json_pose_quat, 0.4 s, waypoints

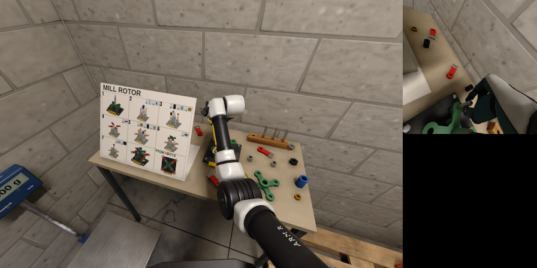R 675 -111 122, -1 -1 -100, 99 15 -1, 2, tips 15 32 124, 16 55 126, 6 45 65, -10 42 58, -21 41 53. Base. Camera 90 -5 622, 74 -3 -67, -4 -100 0
{"arm": {"position": [0.675, -0.111, 0.122], "rotation": [0.003, 0.652, 0.758, -0.007], "gripper": 0.002, "thumb": [0.015, 0.032, 0.124], "index": [0.016, 0.055, 0.126], "middle": [0.006, 0.045, 0.065], "ring": [-0.010, 0.042, 0.058], "little": [-0.021, 0.041, 0.053]}, "base": [0.000, 0.000, 0.000]}

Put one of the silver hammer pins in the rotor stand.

{"arm": {"position": [0.675, -0.112, 0.138], "rotation": [-0.001, 0.652, 0.758, -0.003], "gripper": 0.006, "thumb": [0.015, 0.029, 0.124], "index": [0.016, 0.058, 0.126], "ring": [-0.010, 0.041, 0.058], "little": [-0.021, 0.041, 0.052]}}
